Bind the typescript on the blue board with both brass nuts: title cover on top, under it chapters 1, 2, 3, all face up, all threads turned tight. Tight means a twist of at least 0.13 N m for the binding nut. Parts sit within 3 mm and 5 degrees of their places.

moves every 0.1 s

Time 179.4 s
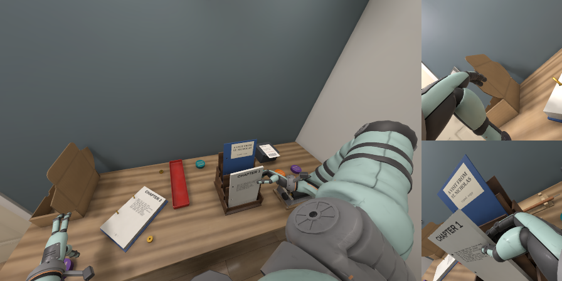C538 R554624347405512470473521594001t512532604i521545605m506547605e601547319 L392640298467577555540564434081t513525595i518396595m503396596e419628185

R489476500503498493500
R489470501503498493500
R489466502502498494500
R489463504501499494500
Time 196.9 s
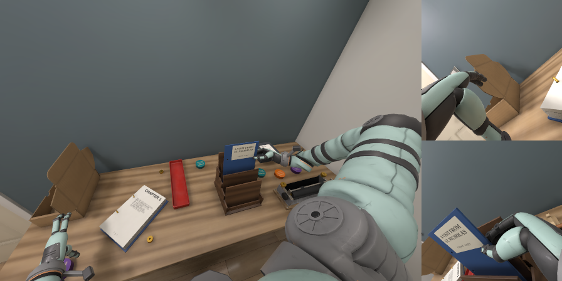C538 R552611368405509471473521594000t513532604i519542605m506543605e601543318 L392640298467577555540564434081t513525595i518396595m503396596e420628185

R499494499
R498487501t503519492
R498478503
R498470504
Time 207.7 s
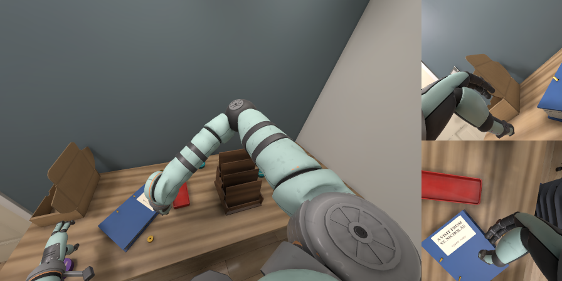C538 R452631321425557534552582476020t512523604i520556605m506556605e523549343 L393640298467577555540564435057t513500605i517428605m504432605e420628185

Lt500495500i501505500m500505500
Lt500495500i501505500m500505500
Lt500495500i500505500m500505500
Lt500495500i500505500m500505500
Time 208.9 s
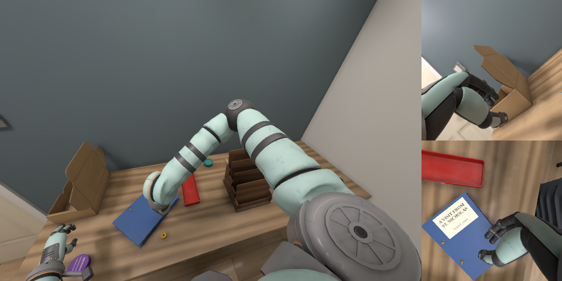C538 R451631321425557534552582476020t512523604i520556605m506556605e520549343 L392640298466577555540564434022t513482605i518447606m504450605e418628184

Lt499495500i500506500m500505500 B522557500
Lt500495500i500506500m500505500 B521557500
R503498499 Lt500494500i500506500m500505500 B520554500
Lt500494500i500506500m500504500 B519549500
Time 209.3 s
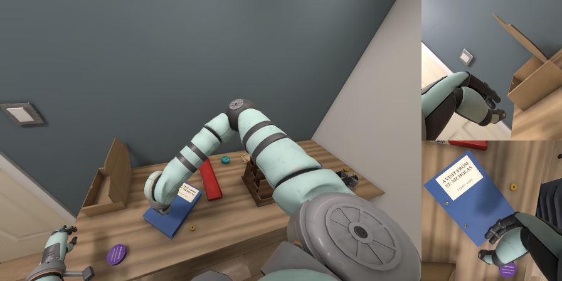C537 R453631321426557534552582476020t512523604i520556605m506556605e524549343 L393640298467577555540564435010t513477605i518454606m504455605e421628185

Lt500494500m500503500 B516541500
Lt500494500 B512531500
Lt500494500 B507518500
Lt500494500
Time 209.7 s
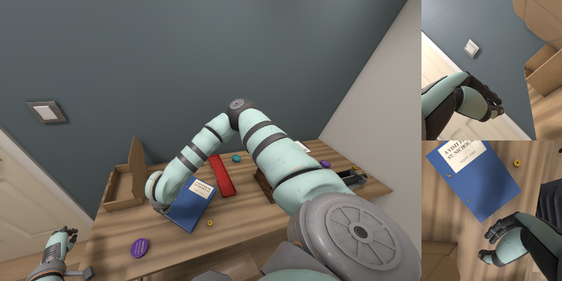C537 R454631322426557534552582476020t512523604i520556605m506556605e526549344 L394640298467577555540564435000t513470605i518458606m504458605e423628186

Lt500494500
Lt500497500i500501500
Lt500494498i499504498m500502499
Lt501492497i499506498
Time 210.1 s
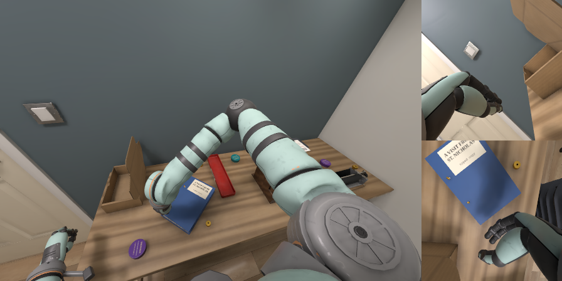C538 R452631321425557534552582476020t512523604i520556605m506556605e521549343 L392639298466577555540564434000t513466605i518458605m504458605e419628184

hold
Lt501496499i500502500m500501500
hold
hold
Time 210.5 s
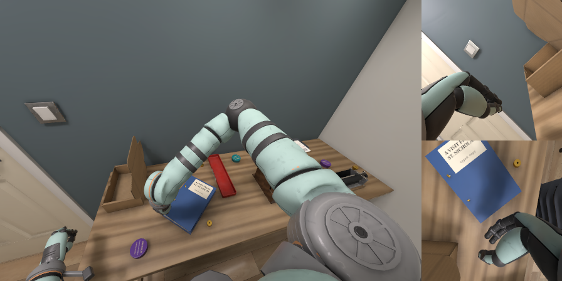C538 R453631321425557534552582476020t512523604i520556605m506556605e523549343 L393640298467577555540564435000t512466605i518459605m504459605e421628185

Lt501497499i500501500
hold
hold
Lm500500499
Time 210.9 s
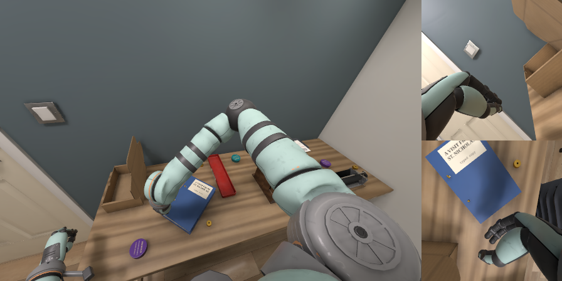C538 R452631321425557534552582476020t512523604i520556605m506556605e523549343 L393640298467577555540564434000t512466605i518458605m504459605e420628185

Lt501496498
Li500503499
R502499499499501500500t500494500i500506500m500506500 Lt501496499
R504500499498503499500t500490500i500509500m500509500 Lm500501500
R508501499496507499500
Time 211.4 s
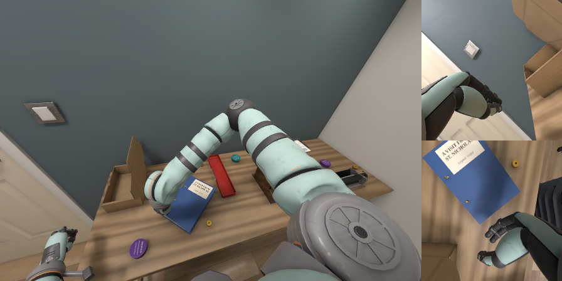C538 R453631321426558535552581474029t512519604i520561605m506561605e523549343 L393640298467577555540564434000t512466604i518458605m504459605e420628185

R512502498493511498500m500505500 Li499503499
R516503498491513498500
R517503498491514498500
R518504498490515497500
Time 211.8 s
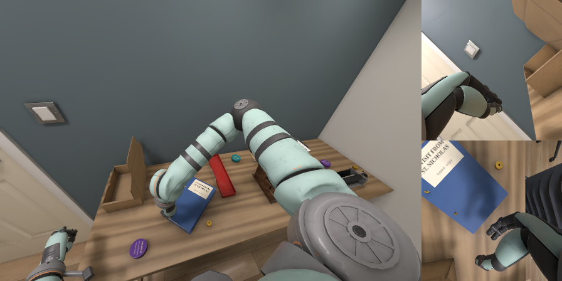C538 R459633321434564540548577457039t512514604i520565605m506565605e527549344 L393640298467577555540564435000t512466605i518458605m503459605e420628185

R518504498490516497500 Li500502499
R517504498490515497500
R517504498490515497500
R517504498490515497500 Lt501497499
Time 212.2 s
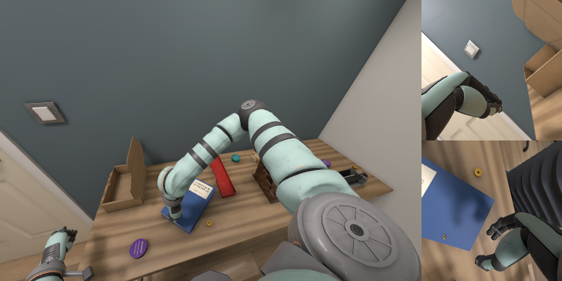C538 R467636320448574543537565434039t512513604i520565605m506565605e532550345 L393640298467577555540564434000t512466605i518460605m503459605e420628185

R517504499490515497500
R517504499490515497500
R517504498490515497500 Lt501496498
R517504498490515497500
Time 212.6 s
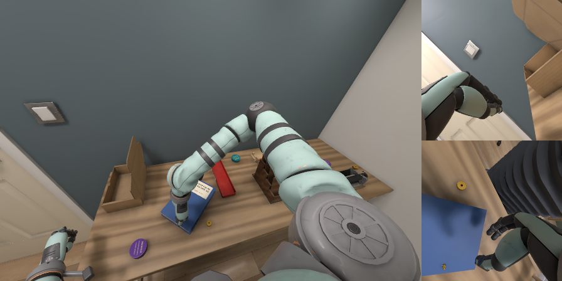C538 R475638320462582542523552418039t512513604i520565605m506565605e539551346 L393640298467577555540564434000t512467605i518460605m504459605e420628185

R517504499490515497500
R517504499490515497500
R517504499490515497500
R517504499490515497500 Lt500496499i500499500
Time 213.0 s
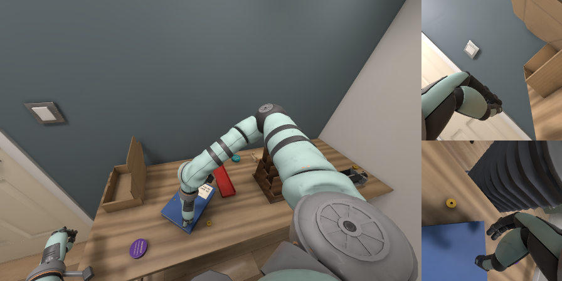C538 R482641320473589537507540409039t512513604i520565605m506565605e547553346 L393640298467577555540564434000t512467604i518460605m504459605e420628185

R517504499490515497500
R517504499490515497500
R517504499490515497500 Li501499500
R518505499490515497500
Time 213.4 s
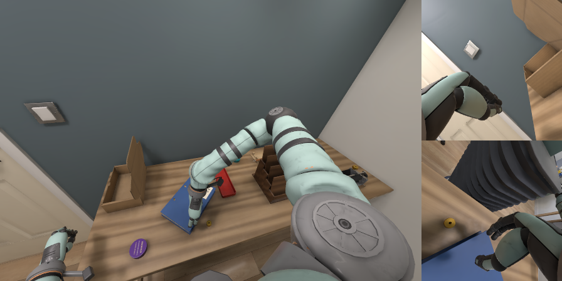C538 R490644319486596526484524404039t512513604i520565605m506565605e555554346 L393640298467577555540564434000t511467604i518460605m504459605e420628185

R517505499490515498500
R517504499490515498500 Li500499500
R517504499490515497500
R517504499490515497500
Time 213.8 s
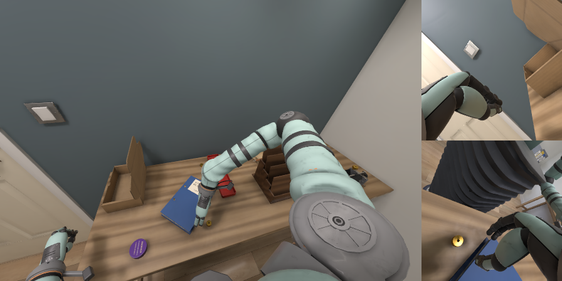C538 R498646319495599513463510408039t512513604i520565605m506565605e564557344 L393640298467577555540564434000t511467604i518460605m504459605e420628185

R517504499490515497500
R515504499492513497500
R510503499495509498500
R506501499497505499500
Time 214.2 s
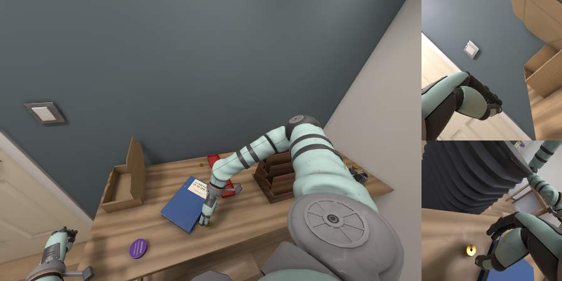C538 R504648318500600501446501416039t512513604i520565605m506565605e570558342 L393640298467577555540564434000t511467604i518460605m504459605e420628185

hold
hold
hold
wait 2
R499499499
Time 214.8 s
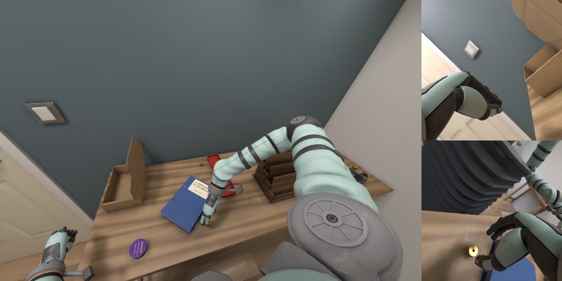C538 R505649318500600500445500417039t512513604i520565605m506565605e571558341 L393640298467577555540564434000t511467604i518460605m504459605e420628185

hold
R499498499
hold
Lt501497499
R500499499
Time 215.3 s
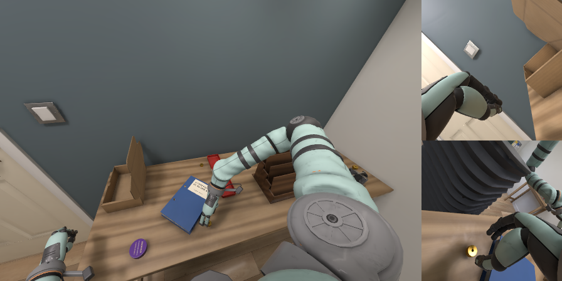C538 R504649318500600500445500417039t512513604i520565605m506565605e571558341 L393640298467577555540564434000t511467604i518460605m504459605e420628185

R500503498e497502501
R500509498e494505502
R500515498e493510502
R500519497e493514502
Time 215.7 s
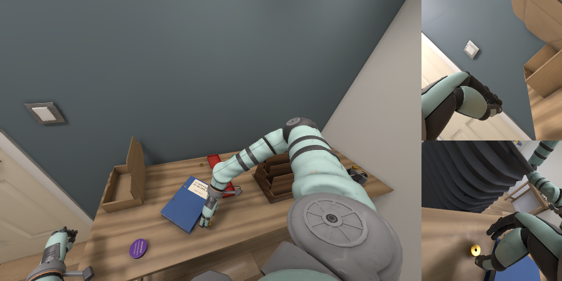C538 R504653318500600500445500417039t512513604i520565605m506565605e569561342 L393640298467577555540564434000t512467604i518460605m504459605e420628185

R500518498e494514501
R500516499e496514500
R500510499e497509500
R501506498e497506500
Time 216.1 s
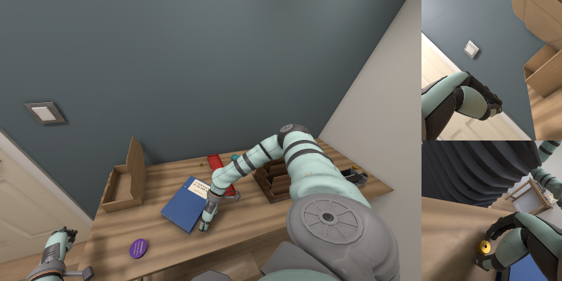C538 R504660318500600500445500417039t512513604i520565605m506565605e567566342 L393640298467577555540564434000t512467604i518460605m504459605e420628185

R501502499e498502500
hold
hold
Rt500502500i500498500m500498500
Rt500505500i500495500m500495500
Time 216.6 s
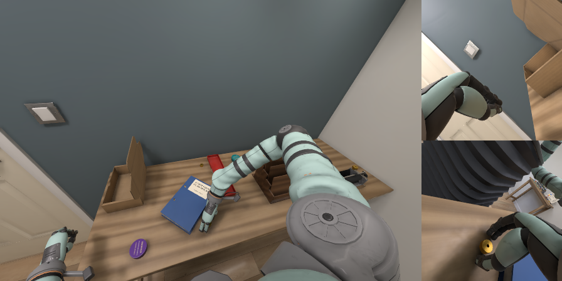C538 R504661318500600500445500417039t512513604i520565605m506565605e566567342 L393640298467577555540564434000t512467604i518460605m504459605e420628185

hold
Rt500504500i500496500m500495500
Rt500504500i500496500m500495500
Ri500496500m500495500
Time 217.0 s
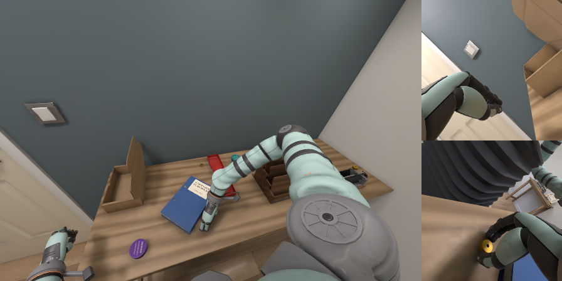C538 R504661318500600500445500417028t512518604i520559605m506559605e566567342 L393640298467577555540564434000t512467604i518460605m504459605e420628185

Rt500503500i500496500m500495500
Rt500503500i500496500m500495500
Rt500503500i500496500m500495500
Rt500504500i500496500m500495500
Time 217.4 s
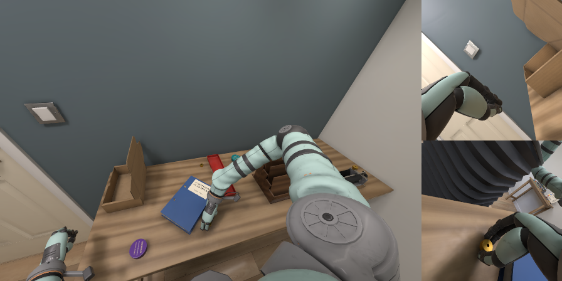C538 R504661318500600500445500417020t513522604i520555605m506553605e566567342 L393640298467577555540564434000t512467604i518460605m504459605e420628185

Rt500504500i500496500m500495500
Rt500499500i500496500m500500499
Ri500496500m500501499
Rt501507498i500499499m500496498
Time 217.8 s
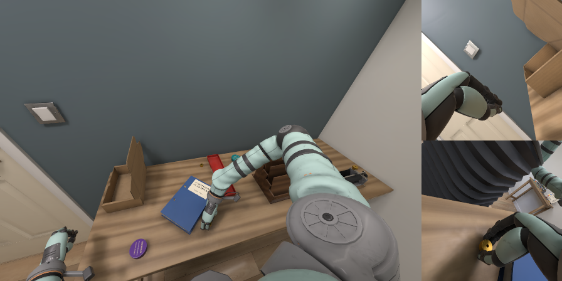C538 R504661318500600500445500417018t512521605i520551605m506552605e566567342 L393640298467577555540564434000t512467604i518460605m504459605e420628185

Rt502516496i499496499m499492498
Rt501515496i499497498m499493498
Rt501514496i499495498m499493497 L501499499
R500496499t501514496i499494498m500492497 L507499500500502501500
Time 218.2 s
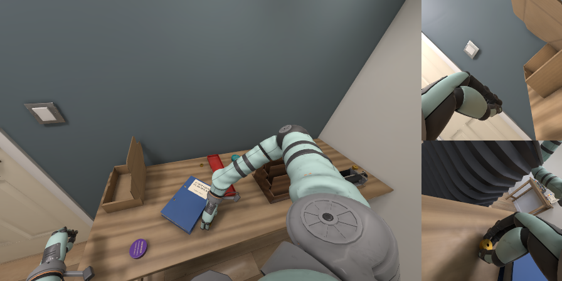C538 R504661318500600500445500417015t513524604i520552605m505551605e566567342 L393640298467577555540564434000t512467604i518460605m504459605e420628185

R500493499 L515500502500504502500i501498500
R501487499 L528501505499507504500
R503481499500499501500 L541502507499510505500
R508475501500498503500 L548502508499512506500
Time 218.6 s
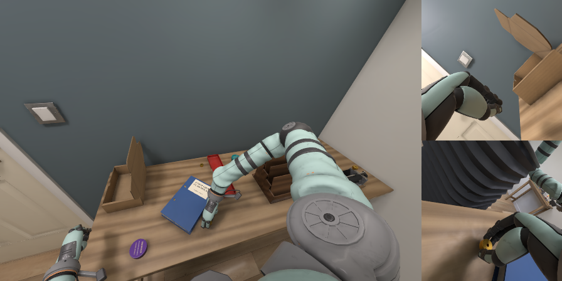C538 R505656318500600500445500416015t513524604i520551605m506551605e569563342 L405641301468576557529565430000t512467604i519460605m504459605e423629185

R513469503500498504500 L550502509499513506500e502502506
R517464504500497505500t500516496i499493498m499491496 L550502509499514506500
R518460504501497505500t501518494i499492497m499490495 L550502509498514506500
R514458505504497504500t501519494i499491497m499489495 L550503509498514506500
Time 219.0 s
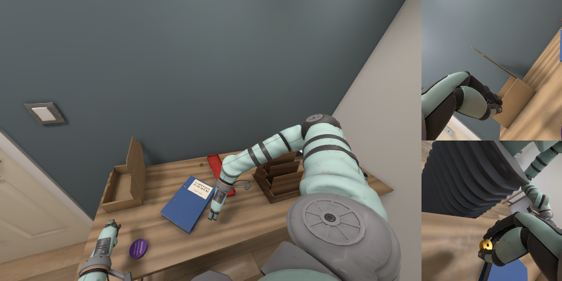C538 R511641320492600502449497414014t513524604i520551605m505551605e581553337 L427642305473574561508565425000t512467604i519460605m504459605e425630188

R508457505506498502500 L550503509499513506500i500499500
R497461505508500499500 L550504509499513506500e503503517
R485467505510501497500i498492497 L549503509499513506500e501502520
R473478505511502494500e479489511 L548505509498513506500e504502521
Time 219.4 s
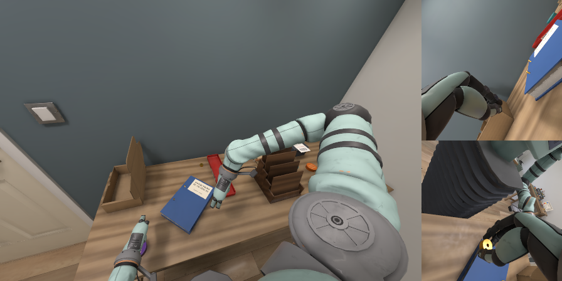C538 R510625323492599514449508414014t513524604i520551605m505550605e585543333 L449644310477573565487564424000t512467604i518460605m504459605e427632196

R464488505511503492500 L549506510499512506500e507501522
R459498505510502492500 L549507510499512505500e509501524
R457506505507501492500 L547508509498512505500e510501524
R458511506504499493500 L541508507499510504500e510500521
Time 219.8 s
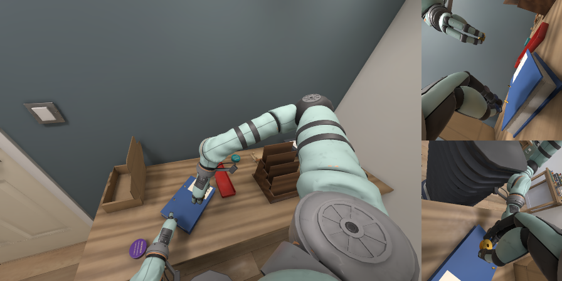C538 R494624326505596527449526418014t513524604i520551605m505550605e565543342 L471648315483572567468560427000t512467604i518460605m504459605e432633205

R459515508502497495500 L532508506499507503500
R461518509498495497500 L519508503499505502500
R464520511495493498500 L508507500
R469521513493491499500 L503507499
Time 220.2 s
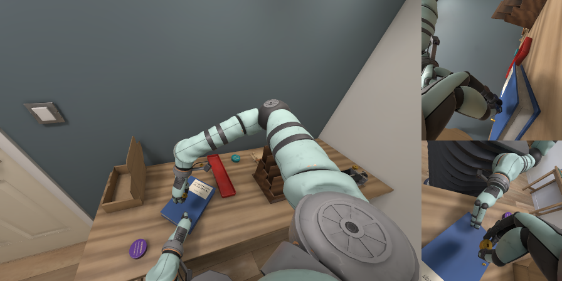C538 R477632331510596526457528414014t513524604i520551605m505550605e544551346 L480652317485572567461558429000t512467604i518460605m504459605e435633210

R474520513491489501500 L500507499
R480518513490489502500 L500505499
R485516512489489503500 L500503499t501495498i500500499m500501499
R488514511489490504500 Lt502489495i499505497m500504498
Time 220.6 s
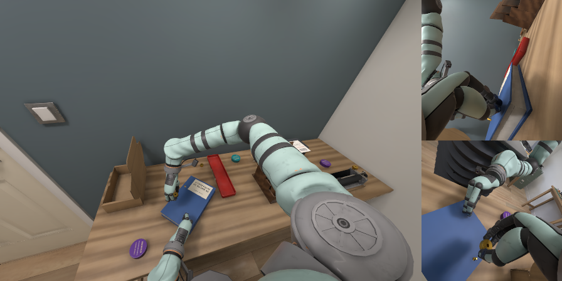C537 R467640337505599512472513405014t513524604i520551605m505550605e534563346 L481654317485572568461559429000t510465603i518460605m503459605e437633210

R491512511490491504500 L499502500t503483492i499509495m501506497
R494508508493493503500e488521494 Li499508495
R497504504496495502500e493516496 Lt503489495i498507496m501507497
R499501502498498501500t500517495i499493498m500491496 L499502498500500500500t502495499i497502499m500505498
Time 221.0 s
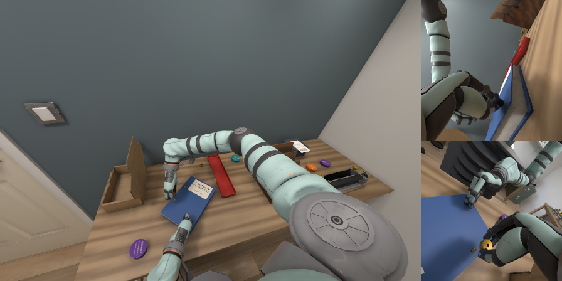C538 R464645340500600500483501401014t513524604i520551605m505550605e529572343 L481654317486572568461559429000t512461602i520463603m505458605e437633210

R500499500t499513496i499495498m500493496 Lt501499501i497500500m499504499
Lt501499500
Rm500492496 Li498503499
Lt502497499
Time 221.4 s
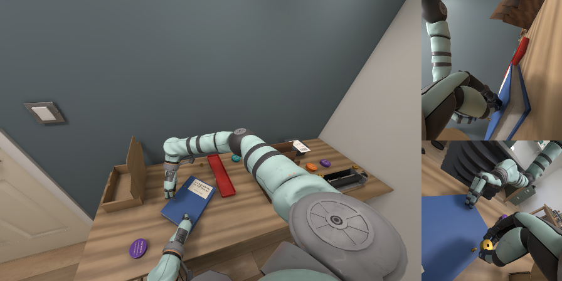C538 R464645340500600500483500401014t512524604i520551605m505550605e528573343 L481654317486572568461559429000t510463603i518461604m503459606e436633209

hold
Re500506499 Li499504498
R500499499500499500500e503517496 Lt503496500
Re505525494
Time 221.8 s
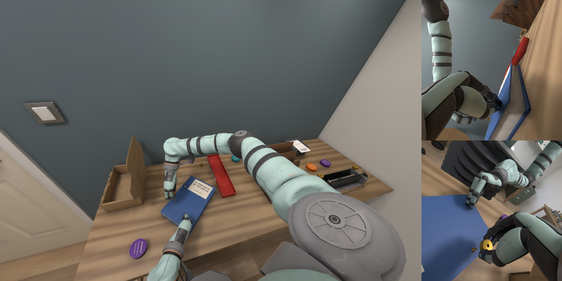C538 R464645340500600500484500401014t512524604i520551605m505550605e529576342 L481654317486572568461559429000t510463603i518461604m503459606e437633209

R500499499e505528492 Lt503496499
Re503529490
Rt502515496e501528488
Re499527487
